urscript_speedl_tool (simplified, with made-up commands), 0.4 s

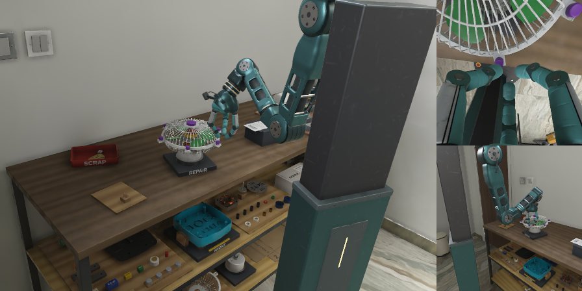R 58 545 1216, 0 100 0, 93 0 38, 21, tips 0 -20 153, 16 9 152, -16 9 152. Base. Camera 1530, 3 44 90, 100 -7 0

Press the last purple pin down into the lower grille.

speedl(in_tool([-0.001, 0.000, -0.058, 0.00, 0.00, 0.00]), a=5)
rq_move(218)
set_thumb([0.000, 0.000, 0.000])
set_index([0.000, 0.000, 0.000])
set_middle([0.000, 0.000, 0.000])
set_base([0.000, 0.000, 0.000])
